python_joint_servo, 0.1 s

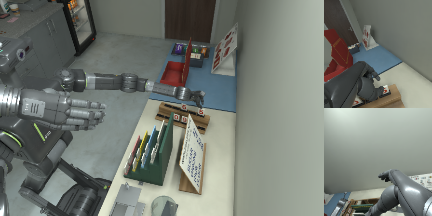R joints 112 38 -35 91 84 -101 87, 409 -153 730, 20 78 -60, 97 -23 3, 96, tips 15 -12 123, 21 106 124, 4 106 125, -13 107 122, -28 104 102. L joints 64 38 -56 45 18 -67 104, 664 531 152, 40 6 -91, -10 -99 -11, 8, tips 15 -30 124, 15 -64 125, 6 -43 74, -10 -40 66, -21 -39 60. Torso joints 380. Base. Camera 710 -496 1106, -20 69 -70, 96 27 -1
right.servo_j([1.963, 0.664, -0.607, 1.585, 1.465, -1.760, 1.525])
right.gripper.move(0.096)
right.move_thumb(0.015, -0.012, 0.123)
right.move_index(0.021, 0.106, 0.124)
right.move_middle(0.004, 0.106, 0.125)
right.move_ring(-0.013, 0.107, 0.122)
right.move_little(-0.028, 0.104, 0.102)
left.servo_j([1.125, 0.658, -0.980, 0.788, 0.321, -1.178, 1.809])
left.gripper.move(0.008)
left.move_thumb(0.015, -0.030, 0.124)
left.move_index(0.015, -0.064, 0.125)
left.move_middle(0.006, -0.043, 0.074)
left.move_ring(-0.010, -0.040, 0.066)
left.move_little(-0.021, -0.039, 0.060)
torso.move(0.380)
base.move(0.000, 0.000, 0.000)

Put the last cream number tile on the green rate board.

left.servo_j([1.123, 0.654, -0.981, 0.781, 0.318, -1.170, 1.813])
left.gripper.move(0.009)
left.move_middle(0.007, -0.044, 0.074)
left.move_ring(-0.010, -0.040, 0.065)
left.move_little(-0.021, -0.039, 0.059)
